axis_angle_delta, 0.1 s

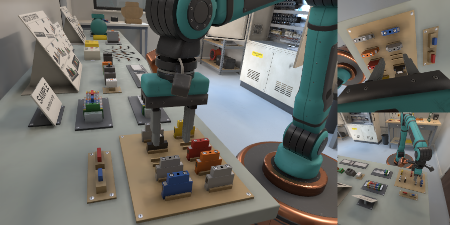R 787 151 82, 0 -1 -100, 99 -17 0, 50. Camera 973 490 312, -42 -80 -42, -90 44 5

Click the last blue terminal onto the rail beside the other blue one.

position: 1.3 5.0 -0.5; rotation: 0.98 -0.21 0.06 0.5
